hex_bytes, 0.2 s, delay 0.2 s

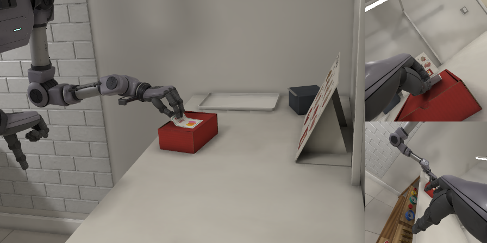R -389 416 1050, 27 92 29, 34 -37 86, 64, tips 15 -7 125, 25 100 126, 5 43 74, -11 40 66, -27 38 59. L -57 493 1439, 55 75 -37, -63 66 40, 0, tips 15 -41 124, 21 -53 124, 5 -52 125, -12 -43 56, -28 -40 51. Base. Camera 588, -3 34 94, 100 8 0

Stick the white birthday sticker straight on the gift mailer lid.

80080080080080080057C8008008008008008008008008008008008008008008008017DC82461F7E07D8FE580580E8028007EE8048007EC803800800800800800800800800800
